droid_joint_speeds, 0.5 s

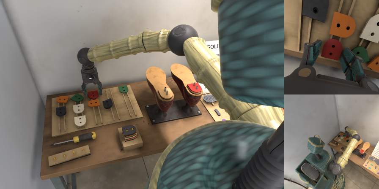R joints 99 6 56 64 -66 -67 57, 899 74 38, 0 -1 -100, 12 99 -1, 69. Torso joints 639. Base. Camera 2 204 822, 66 -32 -67, -41 -91 3

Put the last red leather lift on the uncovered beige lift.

[-0.01, -0.01, -0.01, -0.01, 0.00, 0.01, -0.01, 0.54, 0.000, 0.000, 0.000, 0.000]
